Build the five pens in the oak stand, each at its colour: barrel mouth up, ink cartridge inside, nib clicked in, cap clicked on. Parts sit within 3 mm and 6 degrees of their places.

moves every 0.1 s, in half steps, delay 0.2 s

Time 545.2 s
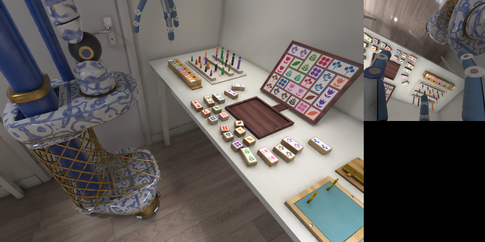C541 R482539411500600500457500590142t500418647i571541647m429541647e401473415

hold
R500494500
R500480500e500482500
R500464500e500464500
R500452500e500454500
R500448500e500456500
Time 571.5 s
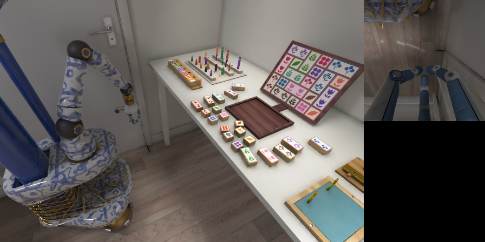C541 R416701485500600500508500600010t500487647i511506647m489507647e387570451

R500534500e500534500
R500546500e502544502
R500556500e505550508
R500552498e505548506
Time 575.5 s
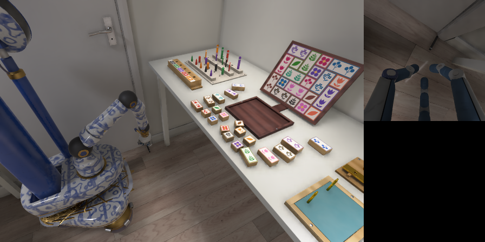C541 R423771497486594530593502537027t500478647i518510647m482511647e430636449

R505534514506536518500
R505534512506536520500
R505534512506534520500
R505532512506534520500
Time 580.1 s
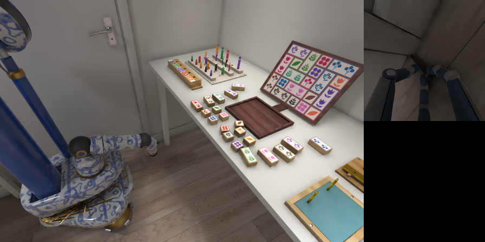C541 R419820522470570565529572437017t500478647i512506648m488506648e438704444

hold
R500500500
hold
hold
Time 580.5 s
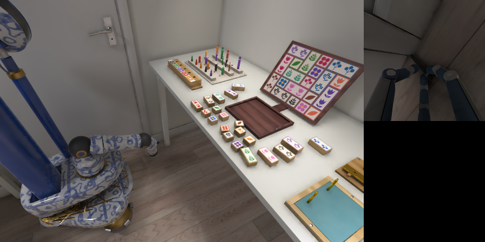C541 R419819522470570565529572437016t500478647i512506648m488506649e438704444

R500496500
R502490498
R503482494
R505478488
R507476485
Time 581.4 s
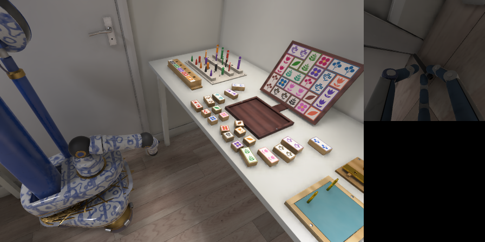C541 R421813519470569565529572437016t500478647i512506649m488506649e442698439

hold
R500498500500498500500
R502496498502496496500
R502492496503492492500
R503488494505484488500
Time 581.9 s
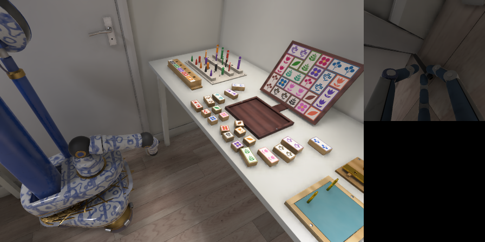C541 R421813518469570565530572437016t500478647i512506649m488506649e442698440

R505482490506478481500
R505478488508474477500
R505476488508472475500
R503474488510472475500
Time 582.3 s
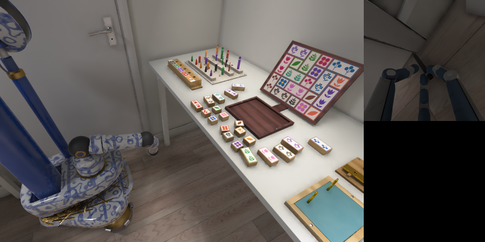C541 R421810517469570564545570445016t500478647i512506649m488506649e444694437

R505472486510472475500
R505472486510470477500
R505472486508470477500
R503472488508472475500
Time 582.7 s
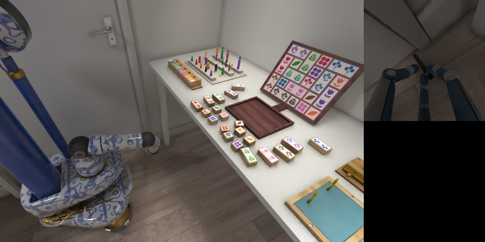C541 R423805514469571563567563461016t500478647i512506649m488506649e447689433

R503472488510472475500
R503470486510470477500
R503468486510470477500
R503468486510470477500
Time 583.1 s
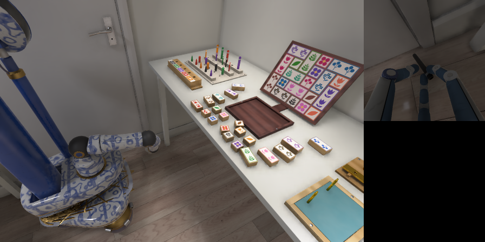C541 R423799511469573561584552482016t500478647i512506649m488506649e449684430

R501468488508470477500
R501468488508470477500
R501466486510470477500
R501466486510470479500
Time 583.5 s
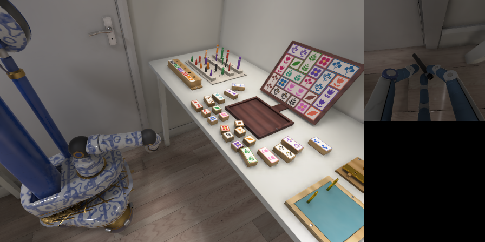C541 R424792508468574559593537504016t500478647i512506649m488506649e450677427

R501466486510470479500
R501464486510468477500
R499464486510468477500
R499464486510470479500
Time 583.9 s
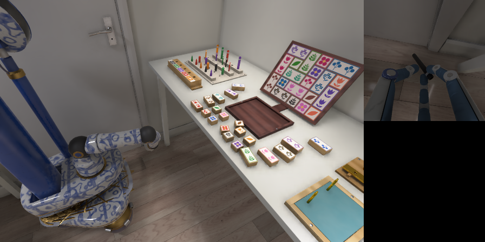C541 R424785505467575558594520527016t500478647i512506649m488506649e451670424

R499462486510470479500
R499460486510470479500
R499462486510468479500
R499462486510468479500
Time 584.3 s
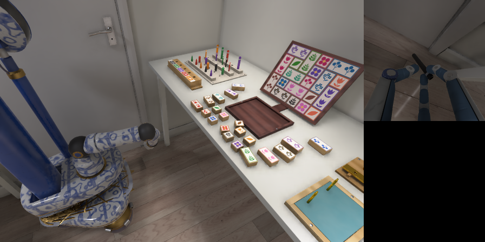C541 R424777502467576556587502548016t500478647i512506649m488506649e451661421

R497460486510468479500
R499458486510470479500
R499458486510470479500
R497458486510468479500
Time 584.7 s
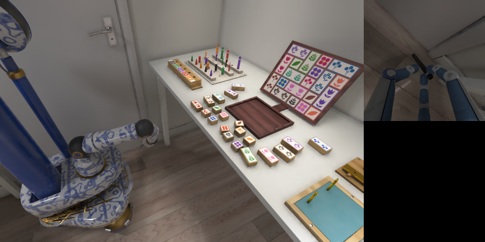C541 R423769499466577554573485567016t500478647i512506649m488506649e449653419

R495458486510468479500
R497456484510468481500
R497456484510468481500
R495456486510468481500
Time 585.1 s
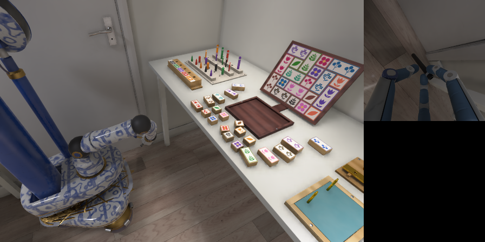C541 R423760496466578553553470579016t500478647i512506649m488506649e447644416

R495454486510468481500e477452492
R495454484510468481500e477452490
R495452486510468481500e477456486
R495452486510468481500
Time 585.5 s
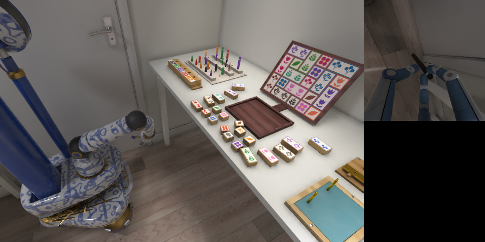C541 R422751493465579550528458586016t500478647i512506649m488506649e442634414

R495452484510468481500
R493452485510466481500
R495450484512466481500
R493450487513466483500
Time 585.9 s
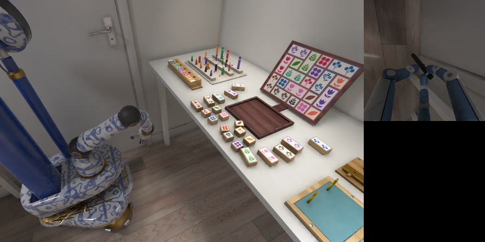C541 R421741489465580548501449586016t500478647i512506649m488506649e437625409

R493448487511468483500
R493448485511468483500
R491448485511468483500
R493450487511468485500
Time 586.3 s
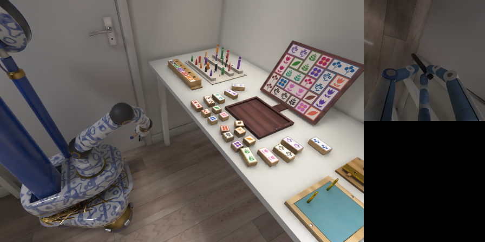C541 R419730486464581546474444578016t500478647i512506649m488506649e431617404

R493454487511472485500
R495464488509478489500
R495474492505484494500
R498486498504490496500
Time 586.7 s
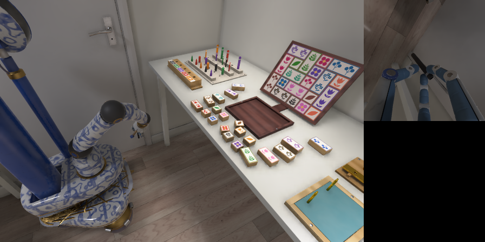C541 R418720483464582545452443566016t500478647i512506649m488506649e425612398

hold
hold
hold
hold
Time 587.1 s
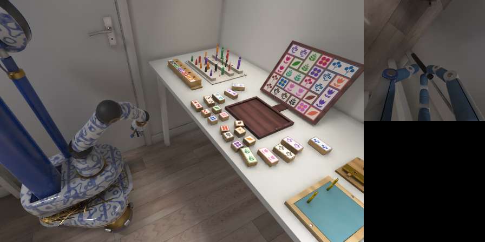C541 R417718483463582544446443562016t500478647i512506649m488506649e424611397

R500494500e498492502
R500486500e498484502
R500480500e500478502
R500474500e502474500
R500468500e502468500
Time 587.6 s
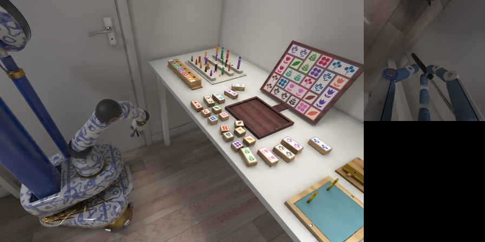C541 R417716483463582544446442562016t500478647i512506649m488506649e424609398

R500462500e500462500
R500456500e498458500
R500448500e494454499
R500448500e494452499
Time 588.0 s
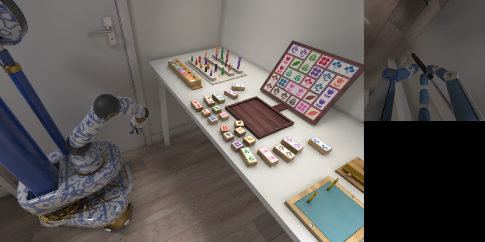C541 R417709483463582544446442562016t500478647i512506649m488506649e424601397

R500452500e498456498
R500458500e502458500
R500458500e500458500
R500460500e500460500
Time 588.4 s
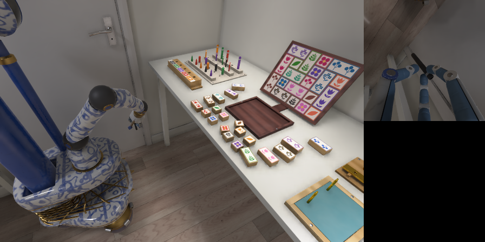C541 R417698483463582544446442562016t500478647i512506649m488506649e423591397

R500458498e500460500
R500456498e500458500
R500458500e502458500
R500458500e502458502
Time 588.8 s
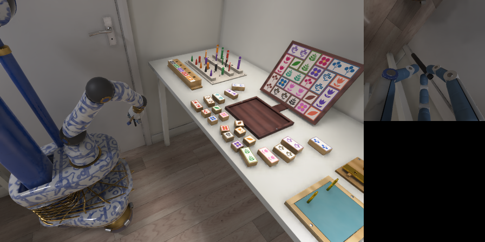C541 R417690483463582544446442562016t500478647i512506649m488506649e423582397

R500456500e500456500
R500456500e500456500
R500458500e502458500
R500456500e500456500
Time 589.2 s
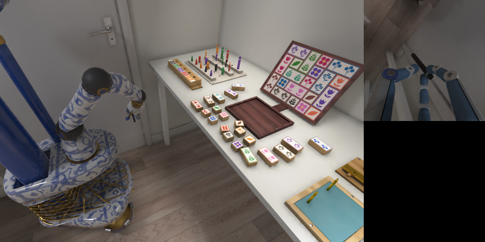C541 R417682483463582544446442562016t500478647i512506649m488506649e423576397

R500456500e500456500
R500454500e498456500
R500456500e500456500
R500458500e502458500
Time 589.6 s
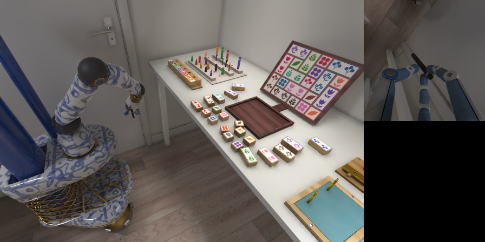C541 R417671483463582544446442562016t500478647i512506649m488506649e423564397

R500458500e502458500
R500454500e500456500
R500456500e500456500
R500456500e500456500
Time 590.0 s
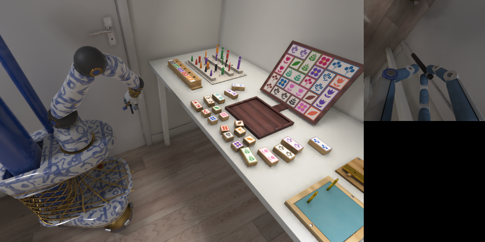C541 R417662483463582544446442562016t500478647i512506649m488506649e423555397

R500458500e500458500
R500458500e500458500
R500456500e500458500
R500454500e500456500
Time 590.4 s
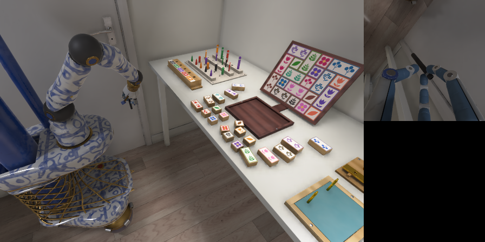C541 R417653483463582544446442562016t500478647i512506649m488506649e423546397

R500456500e500456500
R500458500e500458500
R500460500e502460500
R500458500e500458500
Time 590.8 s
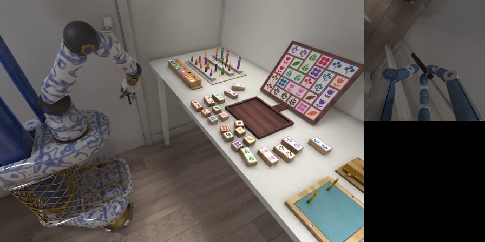C541 R417644483463582544446442562016t500478647i512506649m488506649e423537397

R500458500e500458500
R498458500e500458500
R500456500e500458500
R500458500e502458500
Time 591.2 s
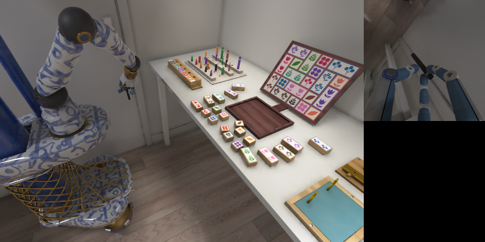C541 R417635483463582544446442562016t500478647i512506649m488506649e423528397

R500456500e500456500
R500456500e500456500
R500458500e502458500
R500466500e506462501
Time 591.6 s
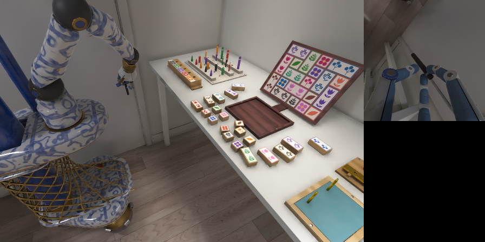C541 R417626483463582544446442562016t500478647i512506649m488506649e423519397

R500472500e508468503
R500478500e504476502
R500486500e500484500
R500492500e498492500
